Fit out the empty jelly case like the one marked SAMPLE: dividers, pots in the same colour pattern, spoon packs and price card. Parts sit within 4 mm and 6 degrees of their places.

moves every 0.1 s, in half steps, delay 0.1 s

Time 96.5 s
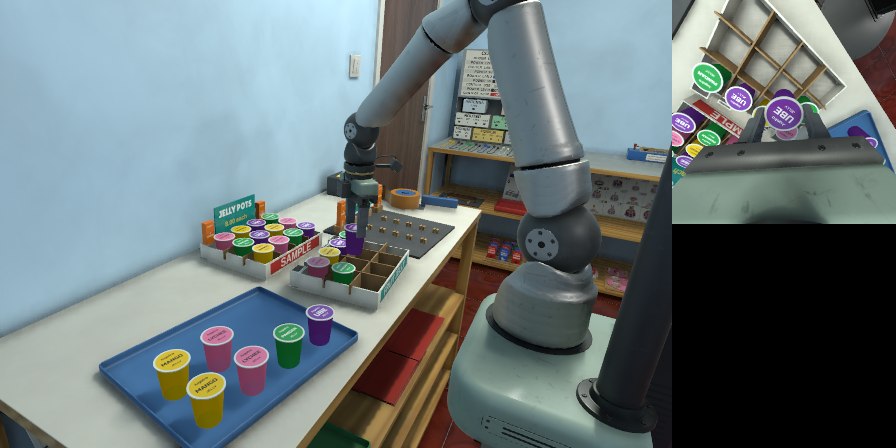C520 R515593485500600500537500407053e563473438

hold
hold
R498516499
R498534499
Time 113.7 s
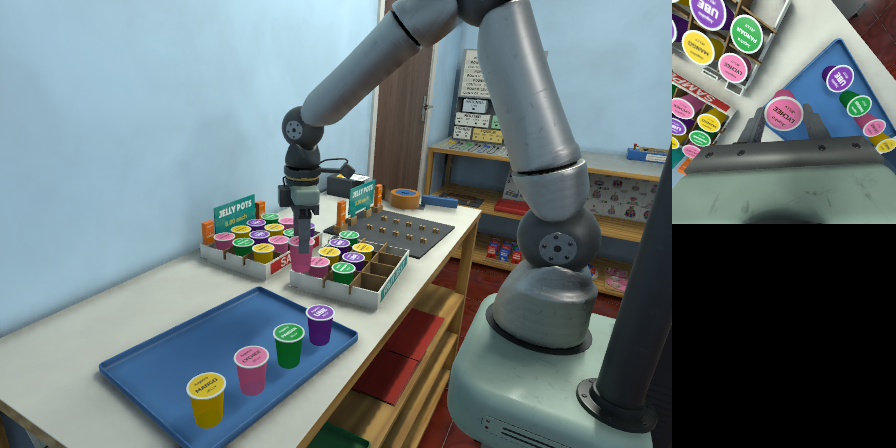C520 R490587457500600500525500403053e556473427

R569500601500492500500
R569500601500492500500
R568498603500494500500
R566500602501494498500
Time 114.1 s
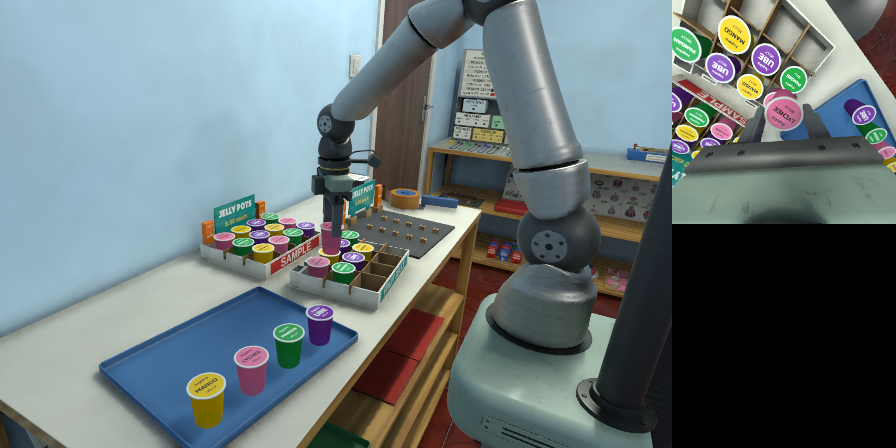C520 R506587480500600499531499405053e561473435

R566502602501494498500
R566502602500494500500
R565506597502494501500
R559512587
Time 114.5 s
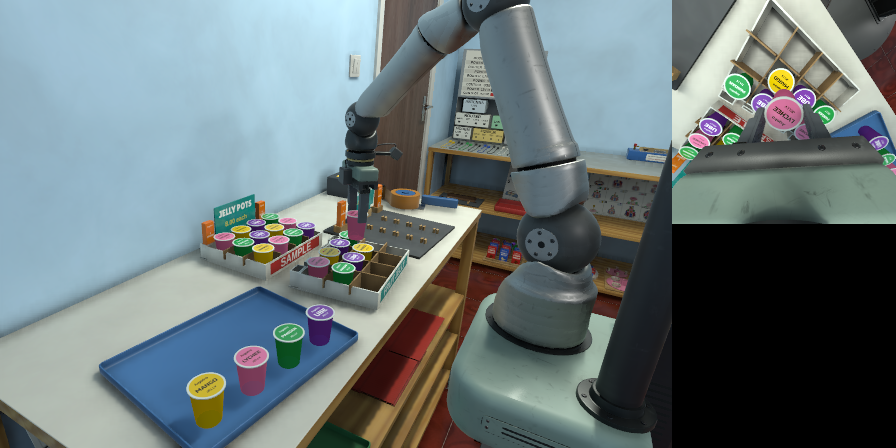C520 R520587502500600499535499406053e563476445

R543520565500498500500
R523528534
R508526511
hold
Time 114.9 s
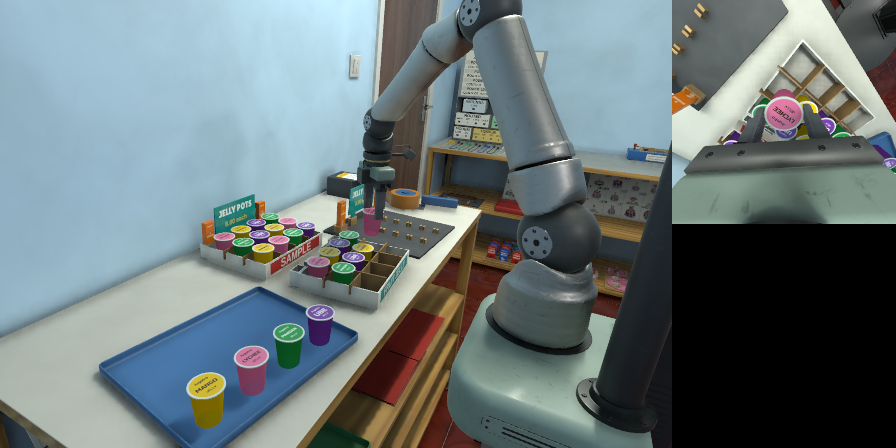C520 R528592514500600499537499407053e563479452

hold
R498498499
hold
R499508502
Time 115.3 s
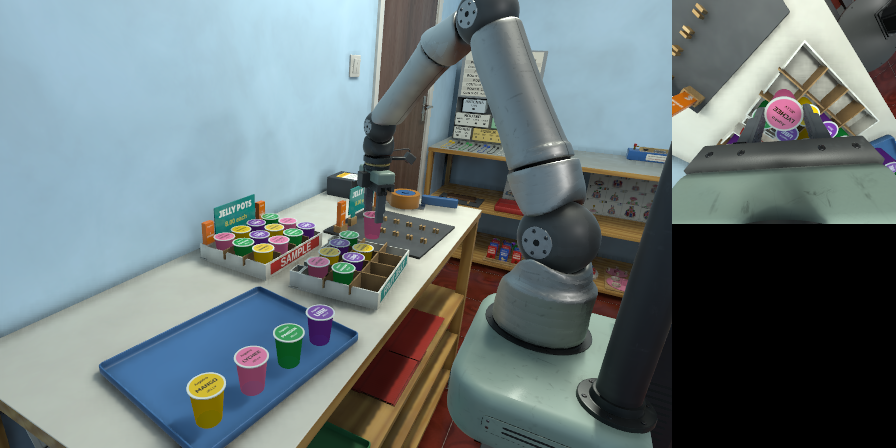C520 R528593514500600499537500407053e563479452

R499524502
R497540501
R498554499
R500554500
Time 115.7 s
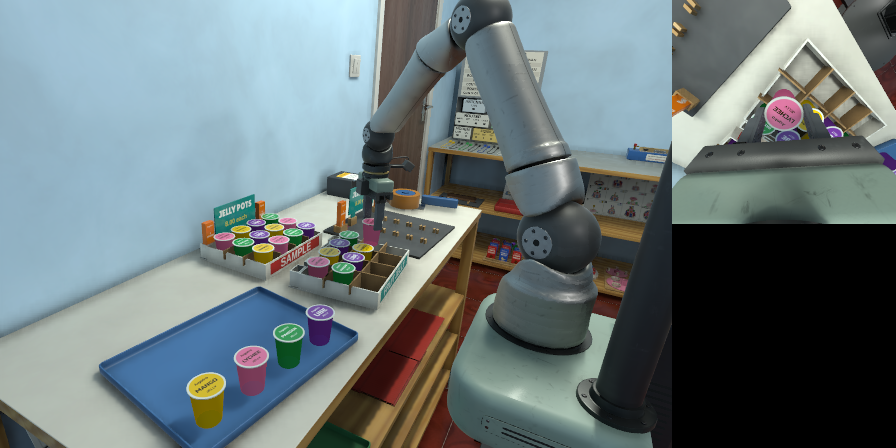C520 R528601514500600499537499407053e561482456

R501544498
R501532498
R500526500
R500516500
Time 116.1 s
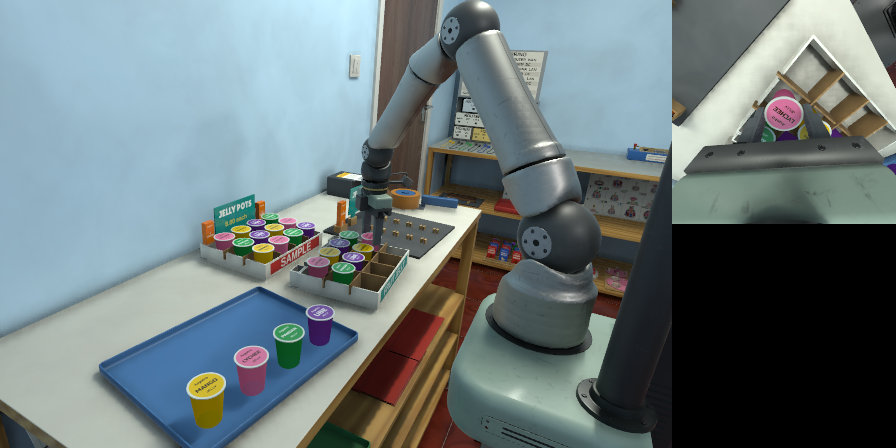C520 R528610514500600499537499407053e558486460

R500506500
hold
hold
R500502500500500500516
hold
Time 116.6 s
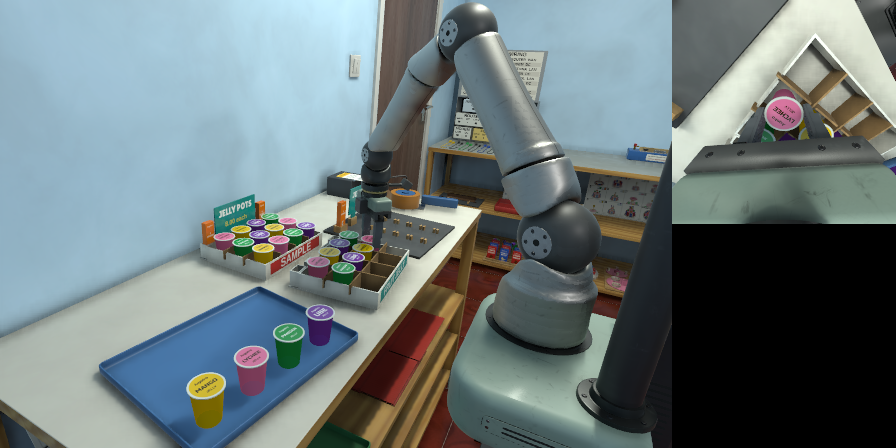C520 R528610514500600500537500407057e558486460

hold
hold
R500490500
R500474500
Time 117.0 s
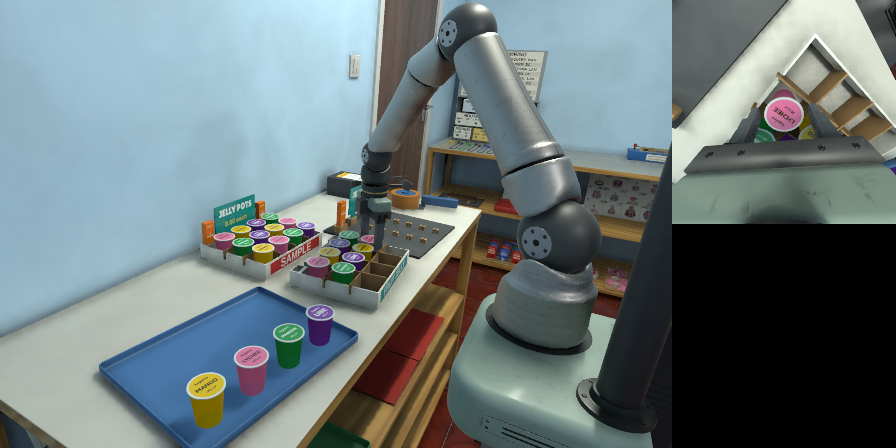C520 R528610514500600499537500407069e558486459

R497456492
R489440478
R474442450500502500500
R459454418500504500500
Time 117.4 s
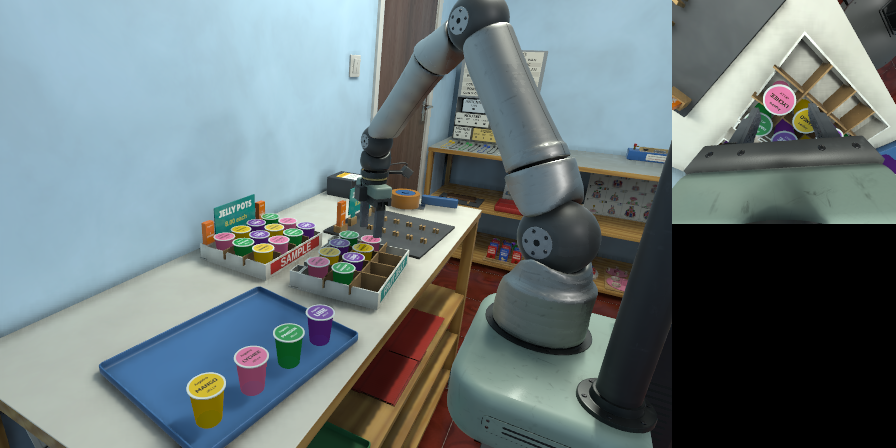C520 R525598508500600500536500407069e561479451

R451472395500504500500
R445486388500506500500
R444494387498506499500
R444498387498506499500
